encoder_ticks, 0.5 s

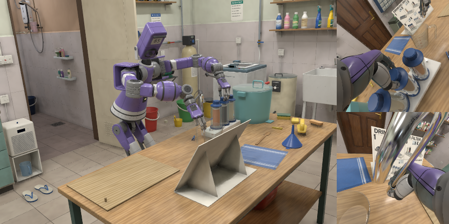R joints 109 54 -95 97 47 -75 110, 607 -294 178, 22 18 -96, 60 -80 -1, 12, tips 15 30 124, 24 57 125, 7 58 126, -10 43 56. L joints 122 52 -102 97 91 -48 7, 568 170 229, 0 0 -100, -78 63 0, 37, tips 16 -21 124, 24 -72 125, 6 -73 125, -10 -42 56. Torso joints 456. Base. Camera 1233 -1778 742, -47 84 -28, 88 48 -5
3289,2662,964,3150,2584,1200,3301,12,15,30,124,24,57,125,7,58,126,-10,43,56,3434,2645,889,3150,3078,1504,2123,37,16,-21,124,24,-72,125,6,-73,125,-10,-42,56,456,0,0,2048

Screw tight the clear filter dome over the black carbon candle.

3284,2659,961,3146,2583,1203,3303,0,17,47,119,22,47,121,6,51,123,-10,43,56,3291,2539,1090,2858,3392,1227,1361,22,15,-36,121,23,-64,124,6,-65,123,-10,-43,56,458,0,0,2048
